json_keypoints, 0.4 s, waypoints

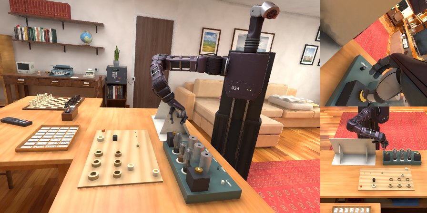R 318 -260 953, 16 10 -98, -52 85 0, 32, tips 13 17 104, 20 62 105, 5 62 105, -8 34 55, -18 33 50. Base. Camera 1074 27 1259, -85 -44 -28, -48 88 8
{"arm": {"points": [298.8, -272.4, 1070.6, 331.2, -282.4, 952.6, 304.0, -238.0, 952.8], "thumb": [12.8, 17.3, 104.4], "index": [19.8, 62.1, 105.4], "middle": [5.3, 62.0, 105.1], "ring": [-8.2, 33.7, 55.5], "little": [-17.9, 32.6, 50.1]}, "base": [0.0, 0.0, 0.000]}

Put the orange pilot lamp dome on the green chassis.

{"arm": {"points": [320.0, -319.2, 1059.6, 341.2, -342.3, 940.9, 336.4, -290.5, 941.3], "thumb": [12.4, 16.7, 104.4], "index": [19.8, 62.6, 105.4], "middle": [5.3, 62.6, 105.1], "ring": [-8.3, 33.7, 55.6], "little": [-17.8, 32.6, 50.3]}, "base": [0.0, 0.1, 0.000]}
